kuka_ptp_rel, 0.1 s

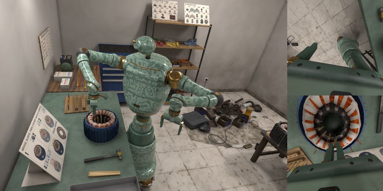R joints -62 146 51 109 120 -70 -48, 443 -178 989, 1 1 -100, 73 69 1, 10. L joints 69 82 -62 130 127 -114 84, 338 358 1040, -1 -1 -100, 0 -100 1, 110. Torso joints 370. Base. Camera 1245 585 1772, -78 -38 -49, -49 86 11

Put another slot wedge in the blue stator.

R: PTP_REL {A1 -0.23, A2 0.03, A3 -0.09, A4 -0.05, A5 -0.31, A6 0.23, A7 -0.01}
R: GRIP(0.0)
